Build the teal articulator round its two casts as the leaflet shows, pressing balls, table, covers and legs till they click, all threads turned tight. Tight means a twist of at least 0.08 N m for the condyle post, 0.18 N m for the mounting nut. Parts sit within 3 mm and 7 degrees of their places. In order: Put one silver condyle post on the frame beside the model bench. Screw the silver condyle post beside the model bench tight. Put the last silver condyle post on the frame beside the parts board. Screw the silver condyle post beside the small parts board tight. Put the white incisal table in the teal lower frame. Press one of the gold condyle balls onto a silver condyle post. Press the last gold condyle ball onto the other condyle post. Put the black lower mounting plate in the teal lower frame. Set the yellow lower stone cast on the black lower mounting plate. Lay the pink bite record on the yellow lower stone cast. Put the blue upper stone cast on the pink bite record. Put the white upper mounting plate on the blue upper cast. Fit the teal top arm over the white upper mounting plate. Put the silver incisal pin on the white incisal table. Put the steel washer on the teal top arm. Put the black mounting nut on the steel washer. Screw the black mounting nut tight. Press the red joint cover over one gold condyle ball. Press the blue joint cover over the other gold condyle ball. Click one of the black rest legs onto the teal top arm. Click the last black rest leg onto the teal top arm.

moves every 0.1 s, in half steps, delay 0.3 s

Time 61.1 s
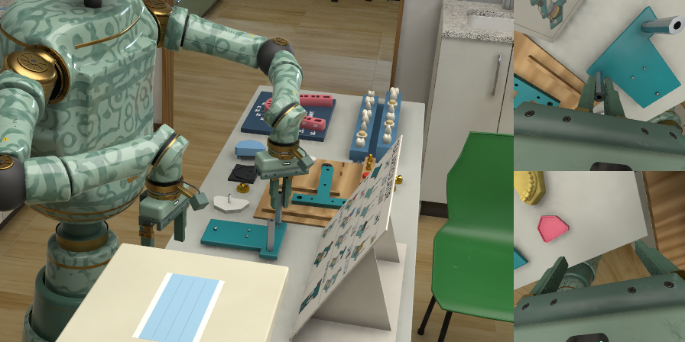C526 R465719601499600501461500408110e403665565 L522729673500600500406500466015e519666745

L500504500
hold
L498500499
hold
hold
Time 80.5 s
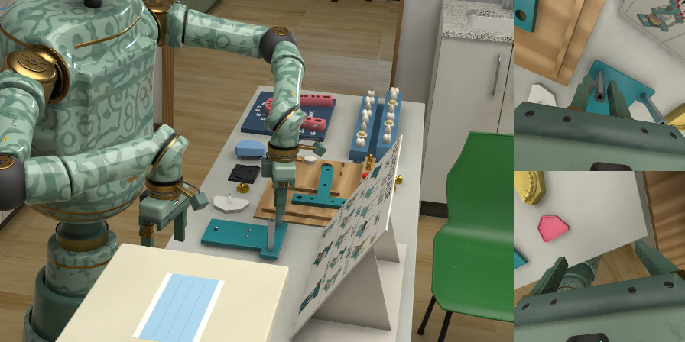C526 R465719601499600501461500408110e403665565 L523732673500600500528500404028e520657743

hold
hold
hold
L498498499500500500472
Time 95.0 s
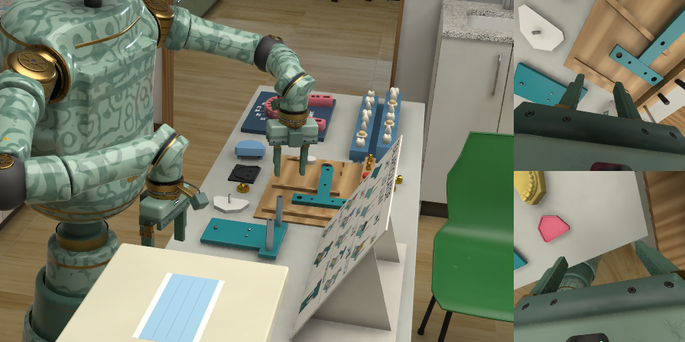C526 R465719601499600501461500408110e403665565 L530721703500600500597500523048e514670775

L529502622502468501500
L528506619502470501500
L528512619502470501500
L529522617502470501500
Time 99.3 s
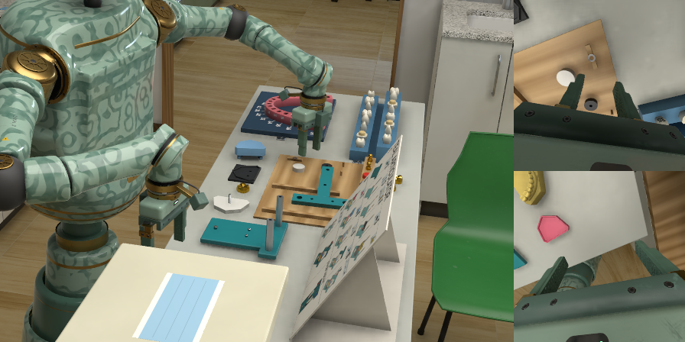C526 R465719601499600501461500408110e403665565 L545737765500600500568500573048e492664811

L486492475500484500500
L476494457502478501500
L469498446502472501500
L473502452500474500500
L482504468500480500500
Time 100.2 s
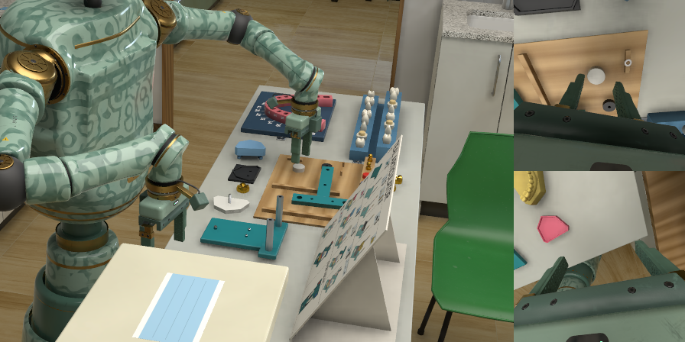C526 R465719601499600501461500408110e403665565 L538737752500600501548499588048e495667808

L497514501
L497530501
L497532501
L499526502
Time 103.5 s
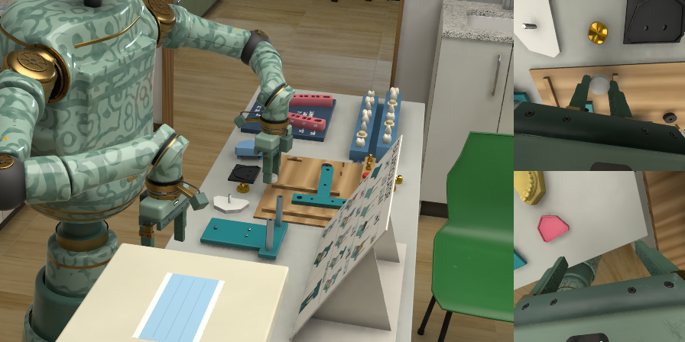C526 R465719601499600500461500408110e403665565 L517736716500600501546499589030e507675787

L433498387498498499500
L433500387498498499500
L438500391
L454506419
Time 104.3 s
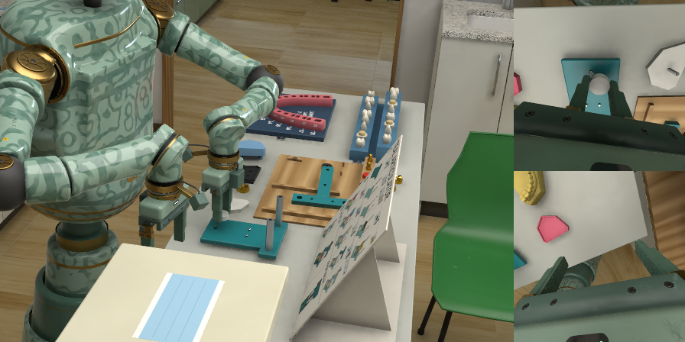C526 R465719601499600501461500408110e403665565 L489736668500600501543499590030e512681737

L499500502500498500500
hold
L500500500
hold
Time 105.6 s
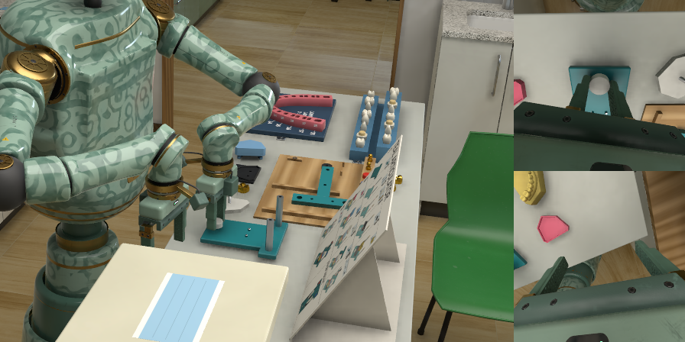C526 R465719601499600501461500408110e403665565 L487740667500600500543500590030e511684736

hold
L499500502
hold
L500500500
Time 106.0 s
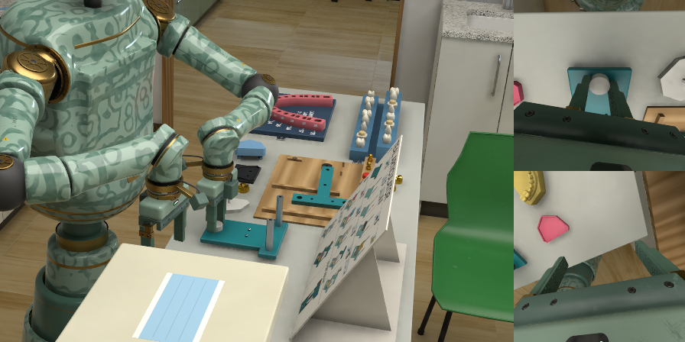C526 R465719601499600501461500408110e403665565 L487741667500600500542500591030e510685736

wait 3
L500504500
L499508502
L499512502
L499516502
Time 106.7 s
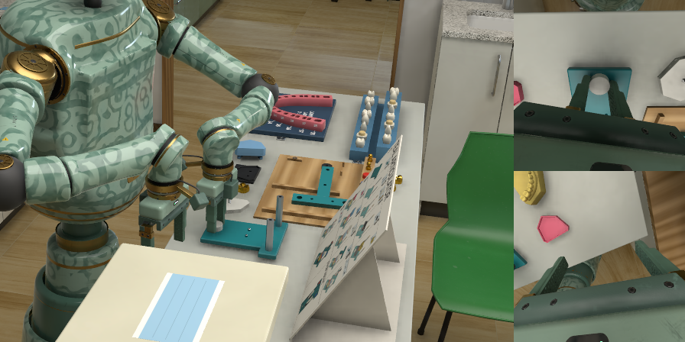C526 R465719601499600501461500408110e403665565 L487741667500600500543500591030e510685736

L499520502
L500522500
hold
hold
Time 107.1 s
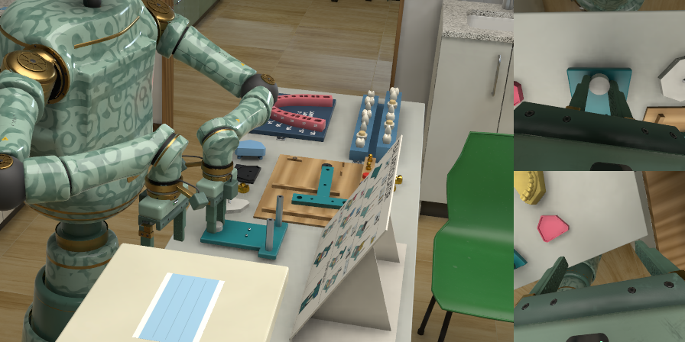C526 R465719601499600500461500408110e403665565 L487741667500600500543500590030e510685736

L500522500500500500500
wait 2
L500510500
L500498500500500500517
L500496500
hold
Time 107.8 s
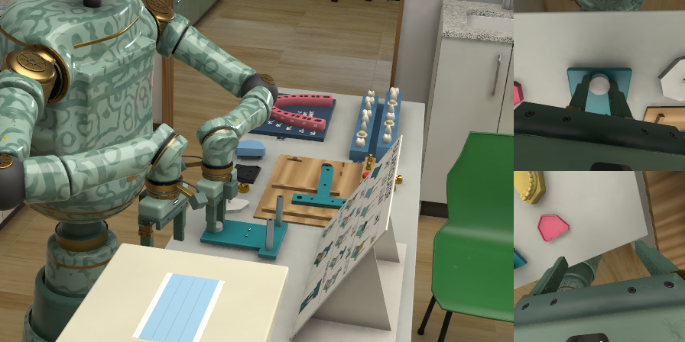C526 R465719601499600500461500408110e403665565 L487741667500600500543500590030e510685736

hold
hold
hold
L499486502
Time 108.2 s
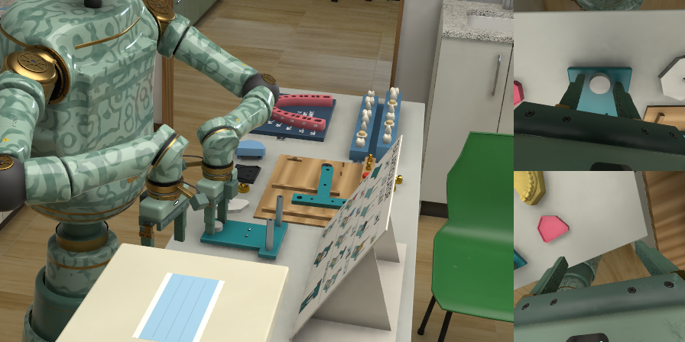C526 R465719601499600501461500408110e403665565 L487741667500600500543500590047e510685736

L502468505500498500483
L525448524500490500500
L551438547500480500500
L577452569500474500500
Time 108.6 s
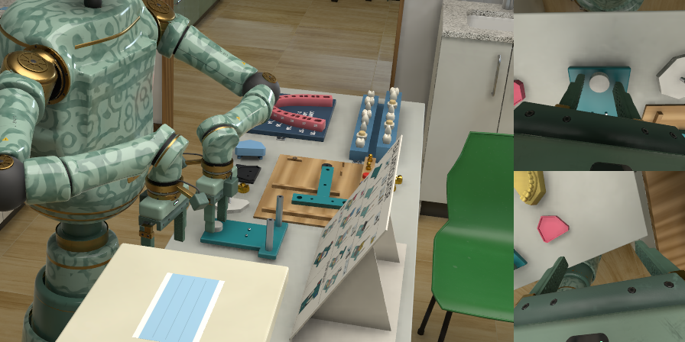C526 R465719601499600501461500408110e403665565 L487738667500600500542500591038e511683736

L592472586499470502500
L598488592499470502500e502488608
L596496591502472501500e493494598
L598500592503472499500
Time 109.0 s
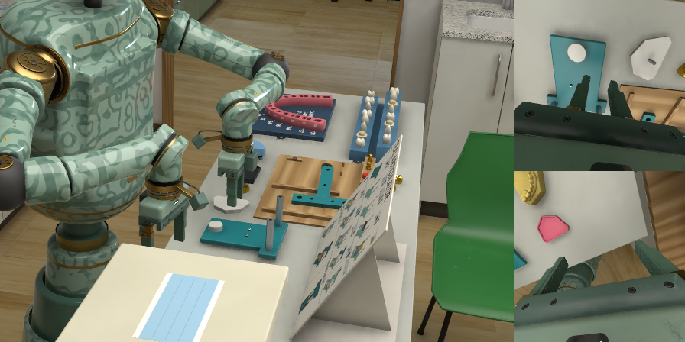C526 R465719601499600501461500408110e403665565 L503728681500600500525500597030e517674753

L597500590501472498500
L599500590500470500500
L596500591502470501500
L596500591503472499500
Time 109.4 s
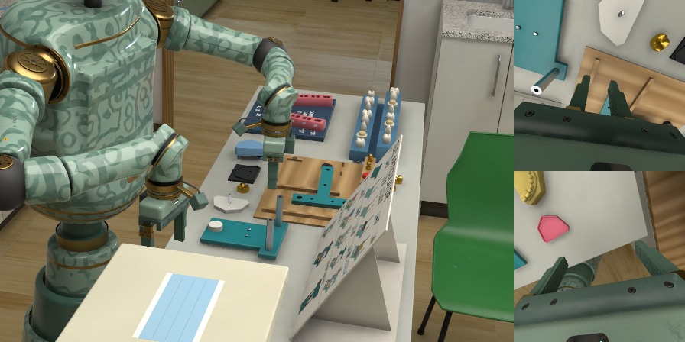C526 R465719601499600501461500408110e403665565 L524728701500600500504500600030e514672773

L597500590501472498500
L595500589500472500500
L598500592500472500500
L599498590501470498500
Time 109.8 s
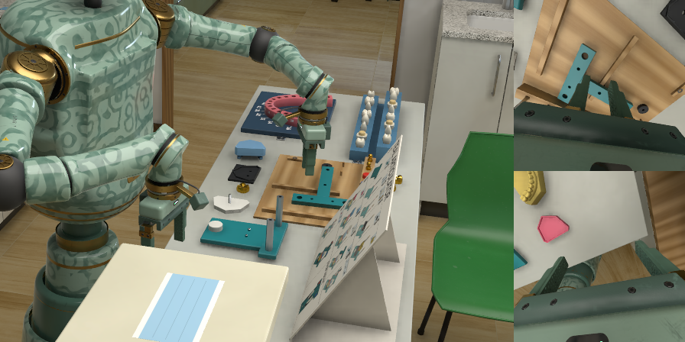C526 R465719601499600501461500408110e403665565 L543728718499600500484500599030e512670782

L597500590501470498500
L596500587501472498500
L593500584501474498500
L575502567501478498500
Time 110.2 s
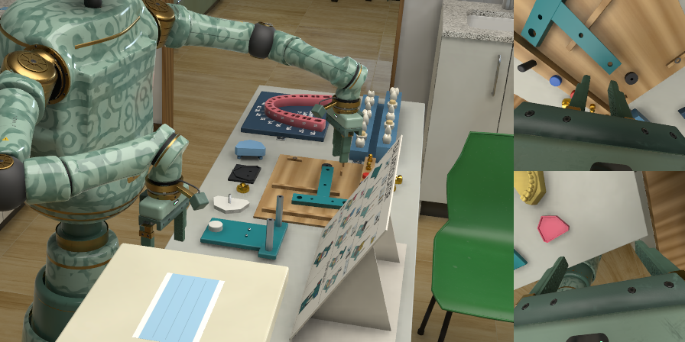C526 R465719601499600501461500408110e403665565 L565728738499600500463500593030e510668786

L550506544503484499500
L526504521503492497500
hold
L501500498
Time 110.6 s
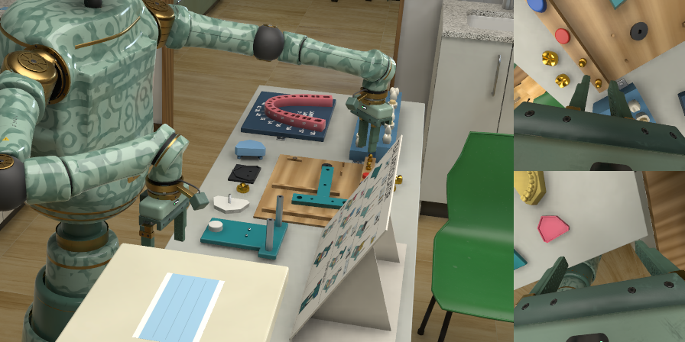C526 R465719601499600500461500408110e403665565 L583729756498600499445499584030e515667776

hold
L498504499
L498520499
L500536500
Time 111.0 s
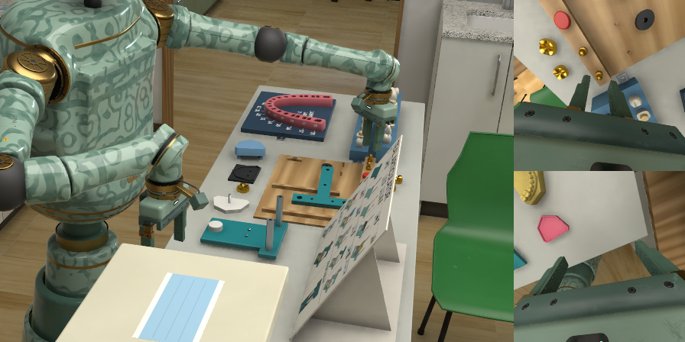C526 R465719601499600501461500408110e403665565 L584729756499600500445499583030e515667775

L501540498
L501534498
L498520499
hold
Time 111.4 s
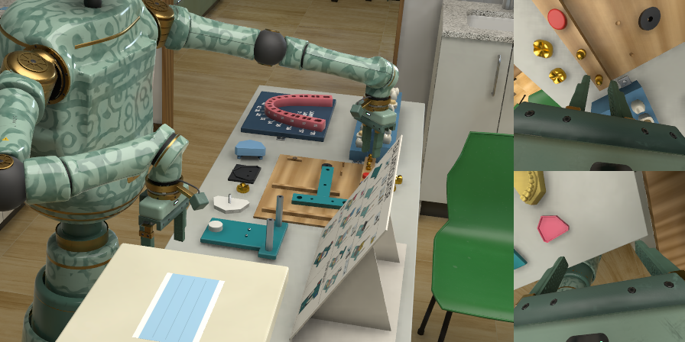C526 R465719601499600501461500408110e403665565 L584734756499600500445499583030e515669774

hold
hold
L500498500500500500470
hold
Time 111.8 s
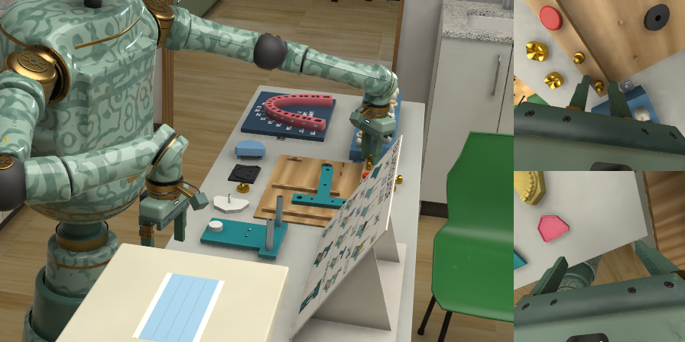C526 R465719601499600501461500408110e403665565 L584738756499600500445499583030e515671772

hold
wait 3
L500488500
L499472497500498500500
L490442486500488500500
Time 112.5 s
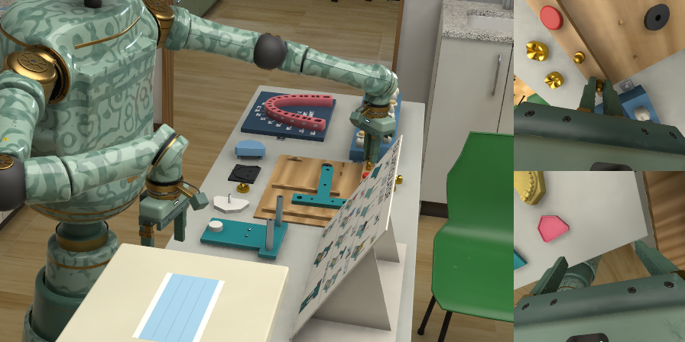C526 R465719601499600501461500408110e403665565 L584738756499600500445499583012e515671772

L478418468500476500500
L460418440500470500500e496466535
L446434416500468500500e499470521
L437456400499466502500e503480503
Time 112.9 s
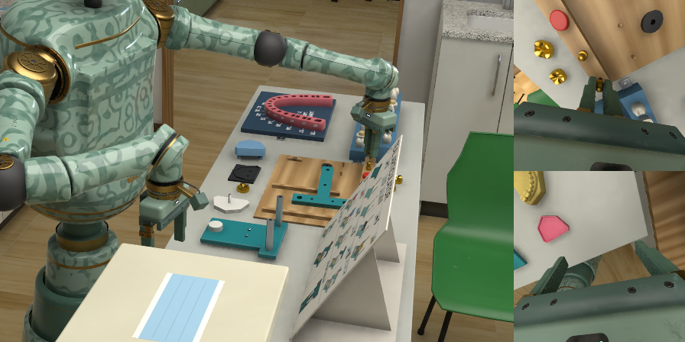C526 R465719601499600501461500408110e403665565 L584731755500600500442500581012e515669775

L434470392499466504500e507486488
L433482389499466502500e512488474
L433486389499466502500
L430492390497466501500
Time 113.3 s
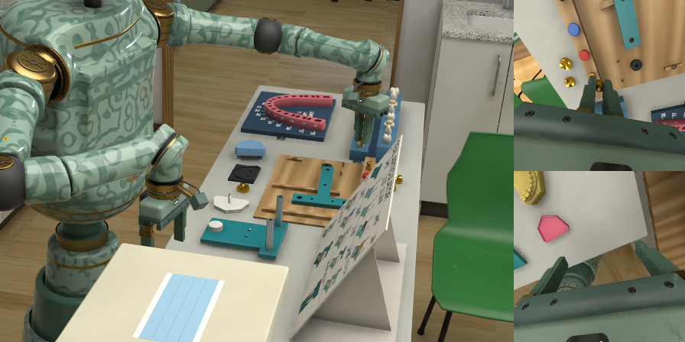C526 R465719601499600501461500408110e403665565 L574717738501600501424500565012e514663780

L430498390497466501500
L431500389499466502500
L434498392499468502500
L433498389500466500500
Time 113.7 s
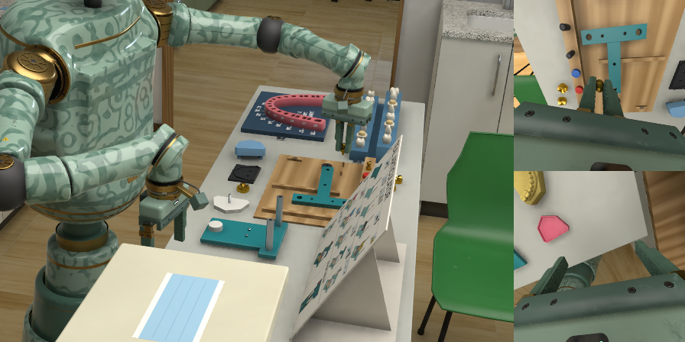C526 R465719601499600501461500408110e403665565 L557714712500600500409500541012e518660771

L432498391498466499500
L434500392498466499500
L434500392497466501500
L434498392499466502500
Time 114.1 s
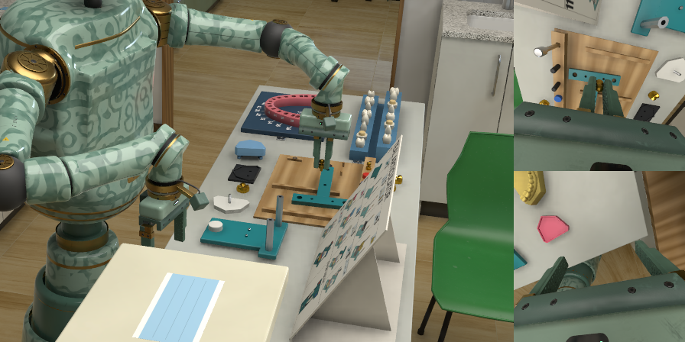C526 R465719601499600500461500408110e403665565 L544714691500600501402500520012e520659759

L432498391500466500500
L433502394498468499500
L440506403498470499500
L456518428498476499500
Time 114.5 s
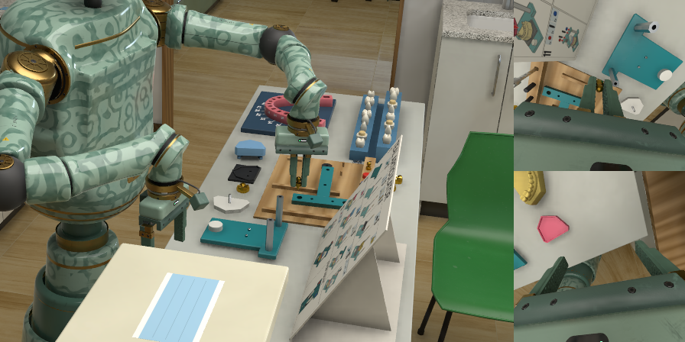C526 R465719601499600500461500408110e403665565 L530714667499600500400499494012e519656739

L475528459498484499500
L490520486
hold
hold
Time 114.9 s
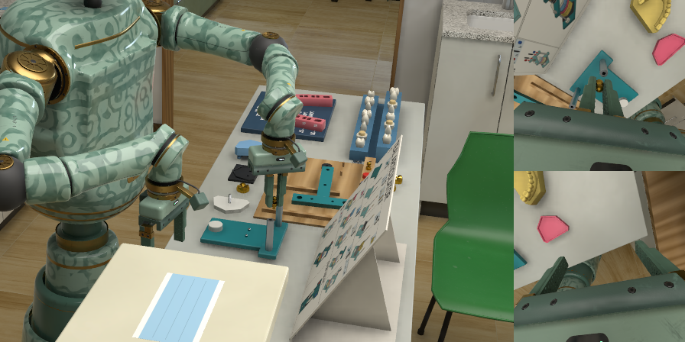C526 R465719601499600501461500408110e403665565 L517716647500600501404500472012e513655719

hold
hold
L500502504
L502504507
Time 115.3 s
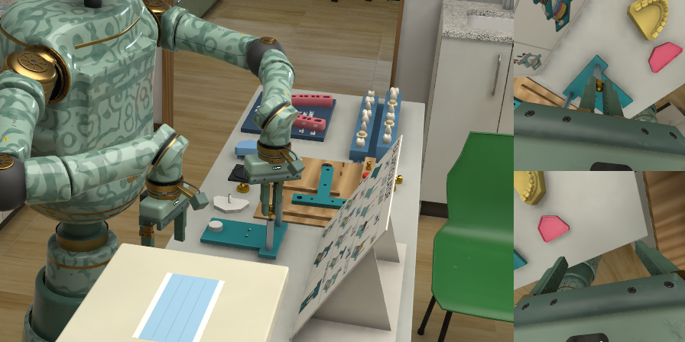C526 R465719601499600501461500408110e403665565 L516719645500600500405500470012e512657717

L503506510
L502506507
L501508503
L499508502
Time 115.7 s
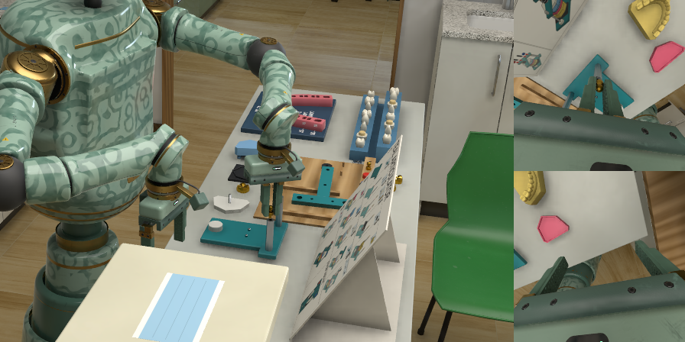C526 R465719601499600501461500408110e403665565 L516720646500600500405500470012e512657718

L499508502
L500508500
L500510500
hold
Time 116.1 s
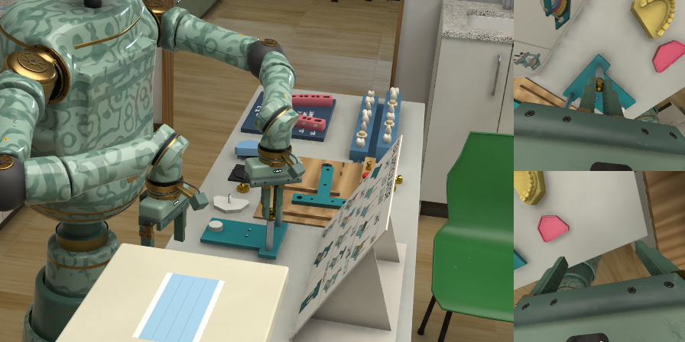C526 R465719601499600501461500408110e403665565 L517722646500600500405500470012e513659719

L500498500
hold
hold
L499500502
hold
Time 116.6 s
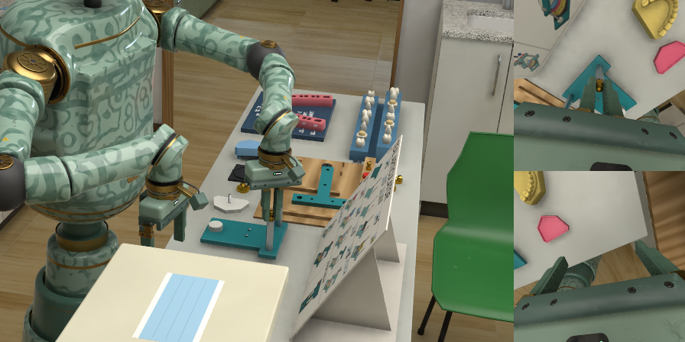C526 R465719601499600501461500408110e403665565 L517723646500600500405500470012e512659719

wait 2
L500504500
L500508500
L498512499
L499516502
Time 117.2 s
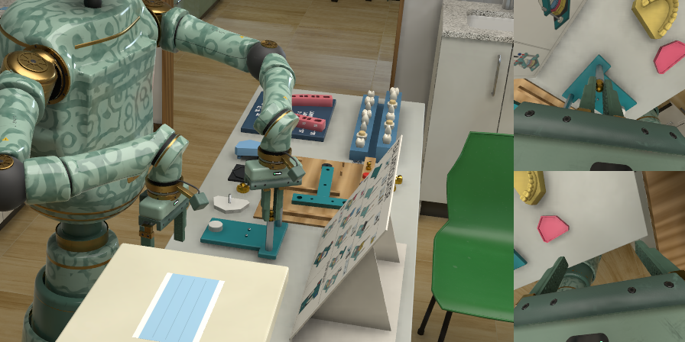C526 R465719601499600501461500408110e403665565 L517723646500600500405500470012e513659719

L499520502
L500522500
hold
hold
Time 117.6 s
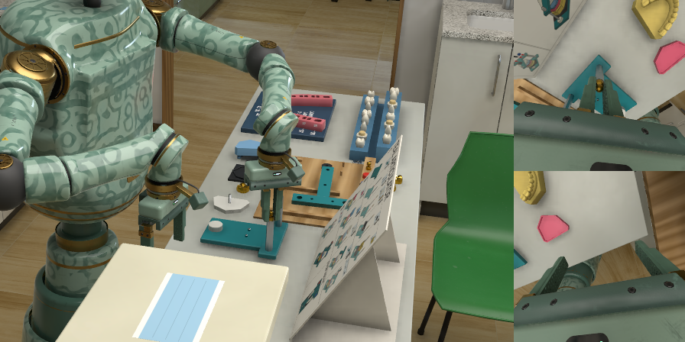C526 R465719601499600500461500408110e403665565 L517723646500600499405500470012e512660719

hold
L499512502
L499502502501500503517
L500500500
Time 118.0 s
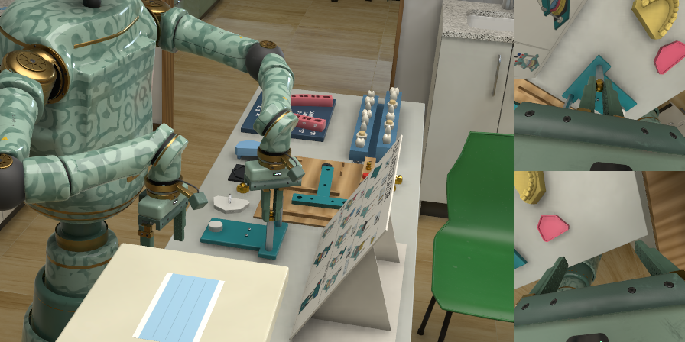C526 R465719601499600500461500408110e403665565 L517723646500600499405500470012e512660718

L498500499500500500500
L497498501
hold
hold
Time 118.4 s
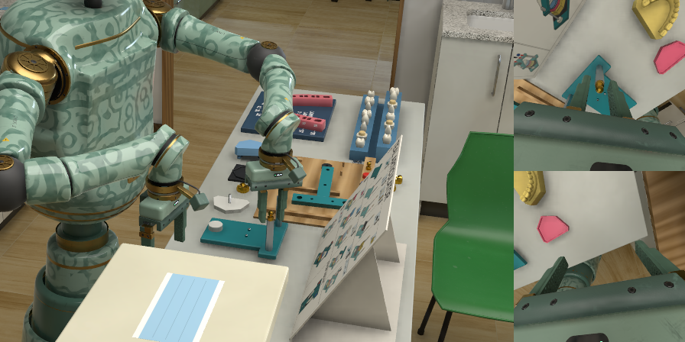C526 R465719601499600501461500408110e403665565 L517723646499600500405499470029e512660718

hold
L500476500
L502454505500498500500
L521444536500494500500
L543450567500488500500
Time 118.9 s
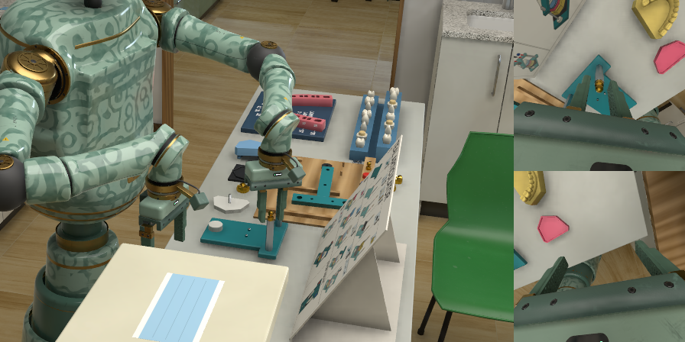C526 R465719601499600501461500408110e403665565 L517723646499600500405499470029e512660719

L560466591500486500500
L565486601500486500500
L568496604502484501500
L570498605502484501500
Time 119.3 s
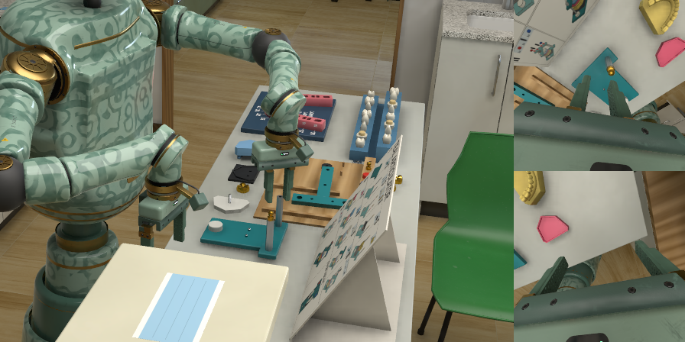C526 R465719601499600501461500408110e403665565 L523712656500600499407500464029e518652731

L570500605502486501500
L567500606500486500500
L566500604500484500500
L568500604503484499500
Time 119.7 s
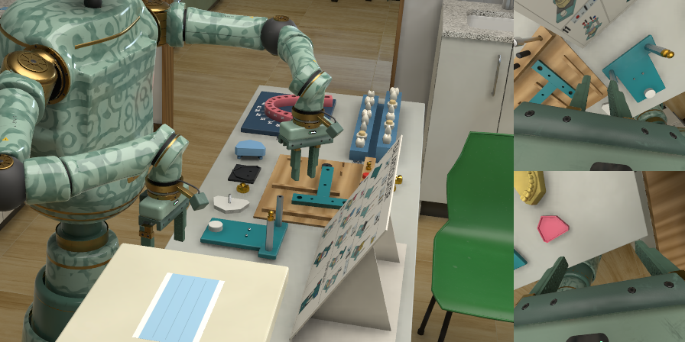C526 R465719601499600501461500408110e403665565 L536711676500600500411500455029e520652747

L568500604503486499500
L570500605500486500500
L570504605500484500500
L568510604501484498500
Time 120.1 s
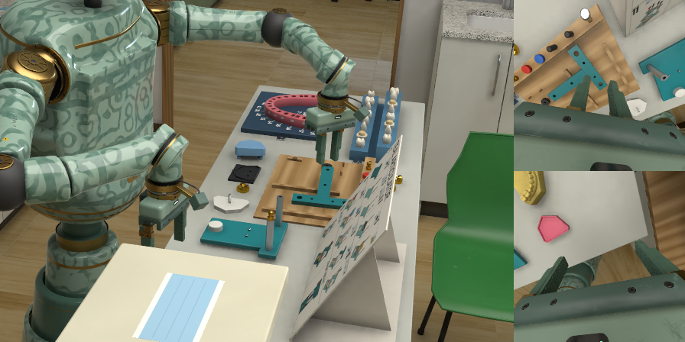C526 R465719601499600501461500408110e403665565 L551711698500600500417500445029e520652764

L567516602501486498500
L564526599502486501500
L560546591502484501500
L550562577501486498500
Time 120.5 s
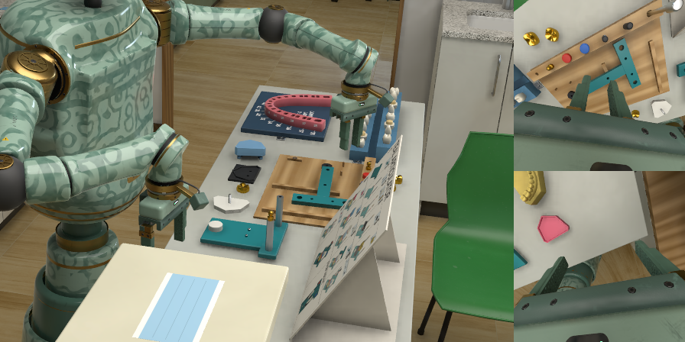C526 R465719601499600501461500408110e403665565 L567712721500600500424499436029e517654775

L533562549501490498500
L515550523501492498500
L505530504
hold
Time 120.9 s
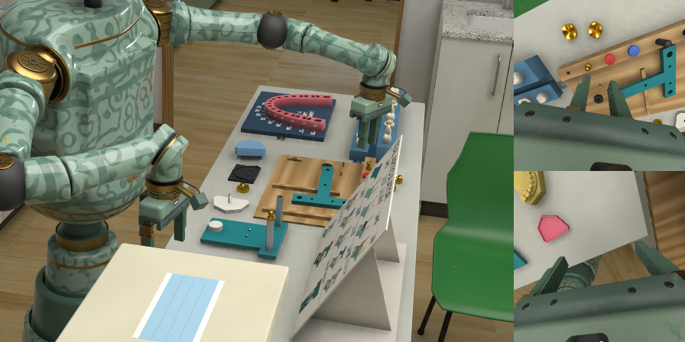C526 R465719601499600501461500408110e403665565 L580721741499600500431499428029e517659775

hold
hold
hold
hold
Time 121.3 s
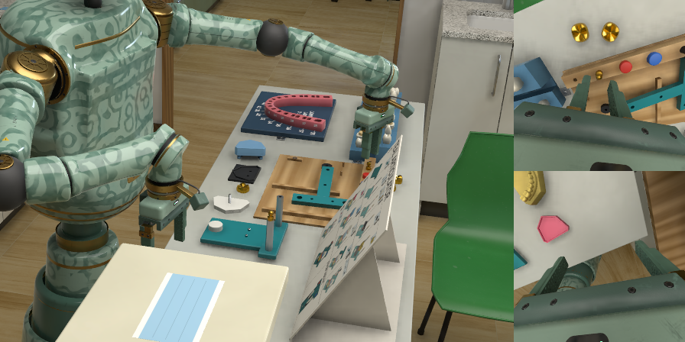C526 R465719601499600501461500408110e403665565 L582729744499600500433500425029e517662773

hold
L498498499
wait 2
L500520500
L500540500
L500544500
L500534500
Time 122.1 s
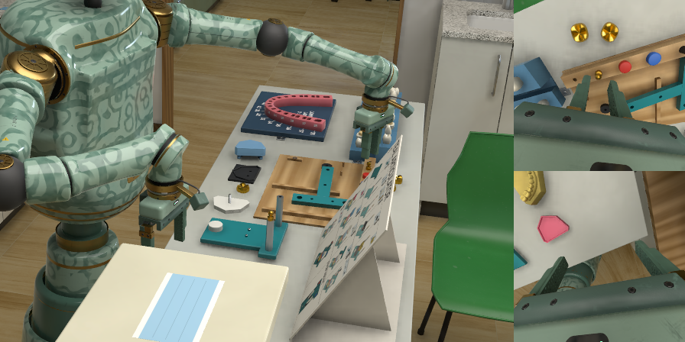C526 R465719601499600501461500408110e403665565 L582728744500600500433500425029e517662774

L500518500
hold
hold
L500500500500500500471
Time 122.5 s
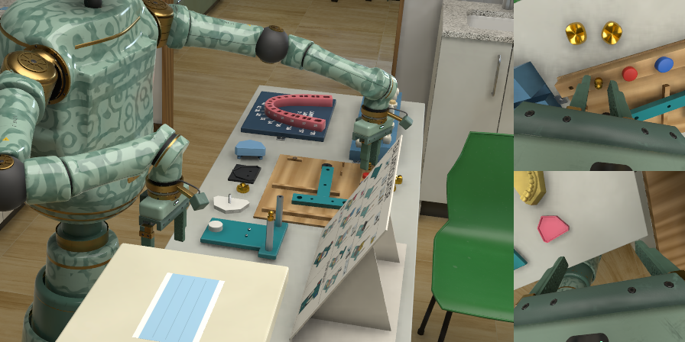C526 R465719601499600501461500408110e403665565 L582737744499600500433500425029e517666771

hold
hold
hold
hold
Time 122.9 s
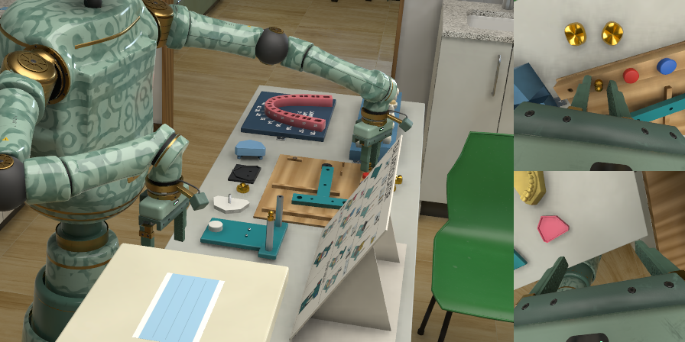C526 R465719601499600501461500408110e403665565 L582738744500600500433500425014e517667770

hold
L500486500
L496470499500498500500
L486440486500486500500
L473416469500474500500e499452532
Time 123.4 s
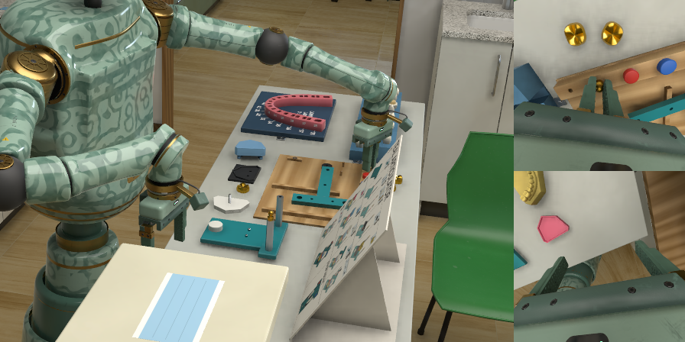C526 R465719601499600501461500408110e403665565 L582738744499600500433500425012e517667770

L453418444500466500500e498450527
L433436422499462502500e498460516
L423456409499462502500
L419470403499462502500
